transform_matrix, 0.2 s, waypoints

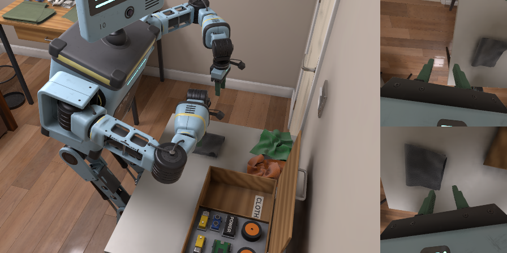R 376 11 101, 1 2 -100, 41 -91 -1, 42. L 400 280 154, 1 0 -100, -15 -99 0, 48. Base. Camera 643 -932 1096, -22 69 -69, 96 29 -2
right matrix: 0.911 0.413 0.008 0.376 0.412 -0.911 0.018 0.011 0.015 -0.013 -1.000 0.101; gripper: 0.042
left matrix: 0.989 -0.149 0.009 0.400 -0.149 -0.989 -0.004 0.280 0.009 0.003 -1.000 0.154; gripper: 0.048
base: 0.000 0.000 0.000

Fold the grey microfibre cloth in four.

right matrix: 0.957 0.290 -0.002 0.382 0.290 -0.957 -0.004 0.041 -0.003 0.003 -1.000 0.094
left matrix: 0.980 -0.201 0.009 0.401 -0.201 -0.980 -0.005 0.305 0.009 0.003 -1.000 0.155
